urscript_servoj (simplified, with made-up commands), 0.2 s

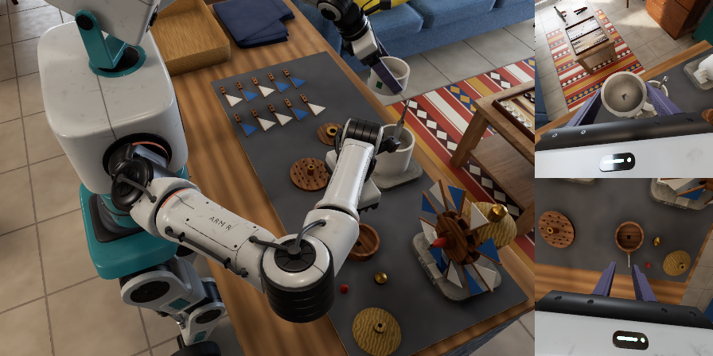R joints 122 61 -123 114 -78 81 47, 410 -301 980, 0 0 -100, 0 -100 0, 38. L joints 111 8 -112 67 91 -50 44, 690 -20 1077, 60 -22 -77, -35 -94 0, 95. Torso joints 381. Base. Camera 78 -693 1770, 23 56 -79, 92 -38 -1
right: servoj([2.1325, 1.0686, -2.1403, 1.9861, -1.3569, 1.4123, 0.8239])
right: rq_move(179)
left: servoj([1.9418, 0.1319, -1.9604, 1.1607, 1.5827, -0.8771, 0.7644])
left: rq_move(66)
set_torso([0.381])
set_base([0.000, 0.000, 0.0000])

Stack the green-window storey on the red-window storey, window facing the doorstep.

right: servoj([2.1317, 1.0695, -2.1409, 1.9855, -1.3580, 1.4112, 0.8226])
left: servoj([1.9704, 0.0203, -1.9077, 1.0297, 1.6400, -0.9549, 0.7233])
left: rq_move(86)
